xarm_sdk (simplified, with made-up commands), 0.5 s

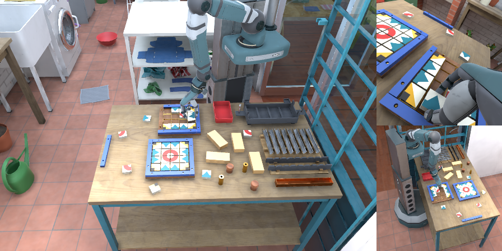R 174 -348 59, 32 13 -94, -25 -94 -22, 23, tips 15 20 124, 15 70 126, 6 45 65. Base. Camera 1234 -684 1067, -69 21 -70, 29 96 0
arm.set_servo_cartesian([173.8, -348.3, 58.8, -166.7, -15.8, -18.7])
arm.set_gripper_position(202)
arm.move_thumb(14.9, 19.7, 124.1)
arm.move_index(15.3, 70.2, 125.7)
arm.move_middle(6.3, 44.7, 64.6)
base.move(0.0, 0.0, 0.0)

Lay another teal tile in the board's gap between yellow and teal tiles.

arm.set_servo_cartesian([174.9, -349.4, 52.6, -167.1, -16.8, -19.6])
arm.set_gripper_position(69)
arm.move_thumb(15.1, 26.9, 123.1)
arm.move_index(16.1, 62.3, 124.3)
arm.move_middle(6.3, 44.8, 64.5)
